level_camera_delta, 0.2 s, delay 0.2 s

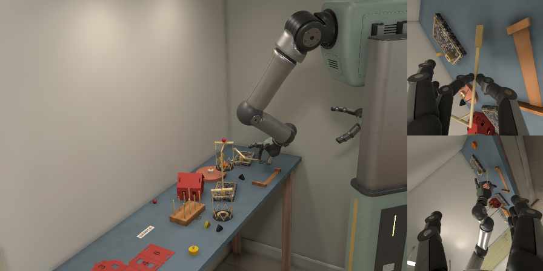R 565 603 1657, -86 34 37, 4 78 -62, 126, tips 0 -75 145, 23 74 147, 0 74 147, -23 74 147. L 234 796 1746, -46 77 45, 30 61 -73, 0, tips 0 10 144, 23 -79 145, 0 -8 146, -23 -79 145. Base. Camera 871, -2 35 94, 100 5 0

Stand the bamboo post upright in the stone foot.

R500500500500500500500r500500500 L474483532493516530500t500473483i500500500m500541469r500500500 B500500500
